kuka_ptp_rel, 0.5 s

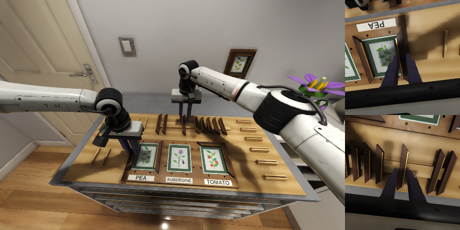R joints 85 3 -84 48 -98 91 45, 588 -40 72, 0 -1 -100, 1 100 -1, 25. L joints 103 45 -113 117 -88 74 -111, 397 183 57, 0 0 -100, 1 100 0, 19. Torso joints 387. Base. Head 3 43. Camera 153 4 501, 73 3 -68, 4 -100 0

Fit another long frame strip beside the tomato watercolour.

R: PTP_REL {A1 -2.26, A2 -0.63, A3 -0.64, A4 -2.01, A5 -0.50, A6 -2.29, A7 -1.29}
L: PTP_REL {A1 -1.25, A2 -0.14, A3 -0.56, A4 -0.30, A5 -1.38, A6 -0.96, A7 0.16}
L: GRIP(7.8)
